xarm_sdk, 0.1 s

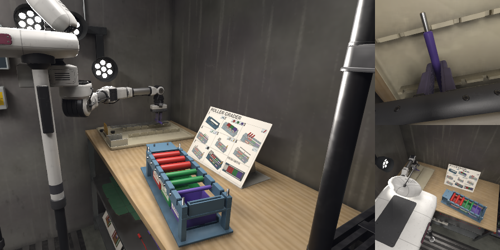R 813 359 78, 1 0 -100, -100 4 -1, 13. Base. Camera 95 -1160 516, 52 81 -27, 85 -53 4
arm.set_servo_cartesian([812.9, 359.3, 77.5, -179.4, 0.1, -92.1])
arm.set_gripper_position(101)
base.move(0.0, 0.0, 0.0)

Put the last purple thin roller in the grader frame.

arm.set_servo_cartesian([800.1, 326.8, 95.7, -179.5, -0.2, -88.0])
arm.set_gripper_position(1)
base.move(0.0, 0.1, 0.0)
